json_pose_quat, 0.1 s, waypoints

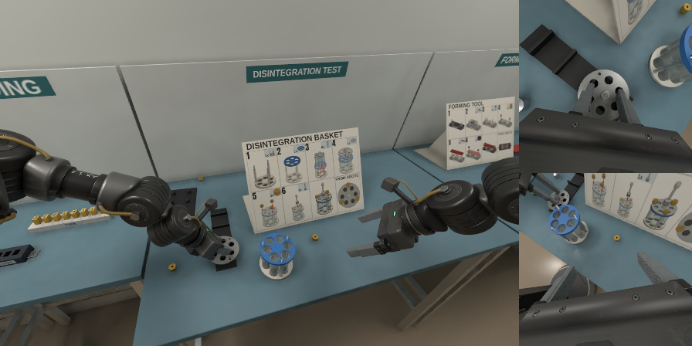R 495 -210 146, 28 55 -79, 89 -46 0, 110. L 506 150 35, 39 -37 -85, -68 -73 0, 40. Base. Camera 137 8 584, 80 7 -59, 9 -100 0
{"right": {"position": [0.495, -0.210, 0.146], "rotation": [0.169, -0.809, -0.490, -0.277], "gripper": 0.110}, "left": {"position": [0.506, 0.150, 0.035], "rotation": [0.104, 0.894, -0.353, 0.257], "gripper": 0.040}, "base": [0.000, 0.000, 0.000]}

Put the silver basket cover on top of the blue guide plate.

{"right": {"position": [0.495, -0.209, 0.146]}, "left": {"position": [0.506, 0.150, 0.036], "gripper": 0.000}, "base": [0.000, 0.000, 0.001]}
